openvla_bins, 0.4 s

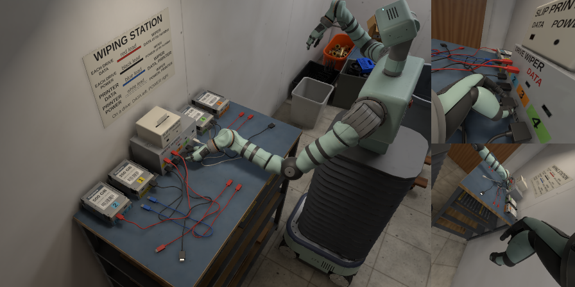R 478 -480 1726, -9 58 81, -84 38 -37, 19, tips 12 17 104, 12 61 105, 6 36 62. L -132 49 1483, -77 6 63, 42 -70 58, 8, tips 11 -25 104, 14 -53 105, 5 -38 52. Base. Camera 1132, 0 -70 -71

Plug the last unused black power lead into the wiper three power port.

128 128 128 128 128 128 59 128 128 128 128 128 128 128 128 128 127 127 129 126 128 127 0 129 128 128 128 128 128 128 128 128 128 128 128
